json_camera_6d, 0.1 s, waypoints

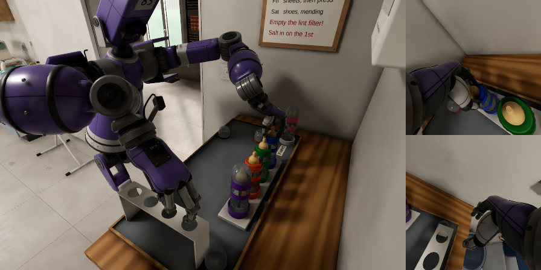R -53 131 421, 3 84 53, 74 34 -58, 64, tips 15 7 124, 24 86 125, 6 86 126, -10 40 66. L 259 -1 805, 4 85 53, -95 20 -25, 43, tips 14 -17 124, 24 -73 125, 6 -76 124, -10 -42 56. Base. Camera 1477, -2 -85 -53
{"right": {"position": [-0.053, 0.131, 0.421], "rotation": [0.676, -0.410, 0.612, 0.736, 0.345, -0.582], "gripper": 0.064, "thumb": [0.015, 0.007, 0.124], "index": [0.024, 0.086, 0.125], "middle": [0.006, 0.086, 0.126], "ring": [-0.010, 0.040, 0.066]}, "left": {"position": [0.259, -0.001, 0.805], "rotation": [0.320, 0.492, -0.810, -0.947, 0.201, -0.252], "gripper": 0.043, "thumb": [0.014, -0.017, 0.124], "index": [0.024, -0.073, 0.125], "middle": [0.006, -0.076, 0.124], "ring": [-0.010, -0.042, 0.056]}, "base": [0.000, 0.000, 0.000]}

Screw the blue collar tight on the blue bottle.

{"right": {"position": [-0.051, 0.132, 0.420], "rotation": [0.672, -0.414, 0.614, 0.740, 0.342, -0.580], "gripper": 0.065, "thumb": [0.015, 0.006, 0.124], "index": [0.024, 0.086, 0.125], "middle": [0.006, 0.087, 0.126], "ring": [-0.010, 0.041, 0.066]}, "left": {"position": [0.259, 0.012, 0.815], "rotation": [-0.352, 0.504, -0.789, -0.936, -0.175, 0.306], "gripper": 0.028, "thumb": [0.019, -0.057, 0.110], "index": [0.022, -0.055, 0.120], "middle": [0.006, -0.055, 0.118], "ring": [-0.010, -0.042, 0.056]}, "base": [0.000, 0.000, 0.000]}
